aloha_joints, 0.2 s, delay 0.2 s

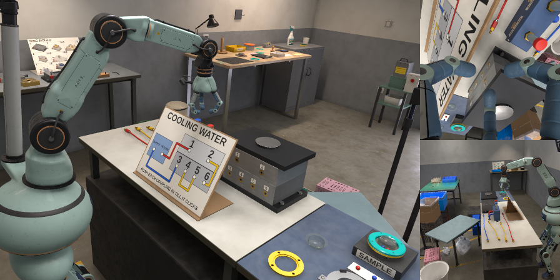R joints 16 21 79 2 72 -16, 525 -140 1153, 5 0 -100, 100 0 5, 41, tips 0 -29 132, 24 14 132, -24 14 132. Torso joints 298. Base. Camera -357 -1106 1612, 63 66 -40, 74 -67 7
[0.271, 0.368, 1.370, 0.040, 1.248, -0.278, 0.29, 0.000, -0.029, 0.132, 0.024, 0.014, 0.132, -0.024, 0.014, 0.132, 0.298, 0.000, 0.000, 0.000]

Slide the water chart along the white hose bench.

[0.288, 0.377, 1.370, 0.052, 1.235, -0.317, 0.30, 0.000, -0.029, 0.132, 0.025, 0.015, 0.133, -0.025, 0.014, 0.133, 0.298, 0.000, 0.000, 0.000]
